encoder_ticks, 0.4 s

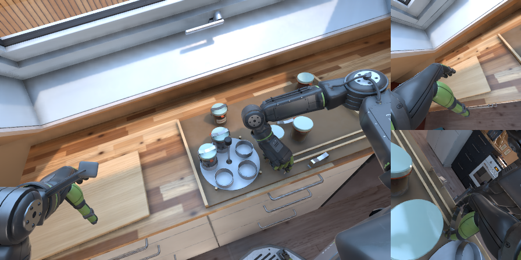R joints 95 39 -105 102 119 -103 -131, 355 -197 42, 0 0 -100, -97 -24 0, 47, tips 15 5 125, 16 90 126, 7 44 71, -10 40 63, -21 39 57. L joints 106 66 -66 104 83 -97 35, 464 337 306, 0 0 -100, -100 0 0, 96, tips 15 12 123, 21 -106 124, 4 -106 125, -13 -107 122, -28 -104 102. Torso joints 433. Base. Camera 149 156 720, 60 -23 -77, -53 -84 -16
3130,2489,859,3205,3404,877,556,47,15,5,125,16,90,126,7,44,71,-10,40,63,-21,39,57,3256,2803,1297,3226,2994,949,2447,96,15,12,123,21,-106,124,4,-106,125,-13,-107,122,-28,-104,102,433,0,0,2048

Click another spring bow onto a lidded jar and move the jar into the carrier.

3154,2500,869,3205,3440,868,589,32,17,36,121,17,58,123,7,44,66,-10,40,59,-20,40,55,3256,2803,1297,3226,2994,949,2447,96,15,12,123,21,-106,124,4,-106,125,-13,-107,122,-28,-104,102,433,0,0,2048
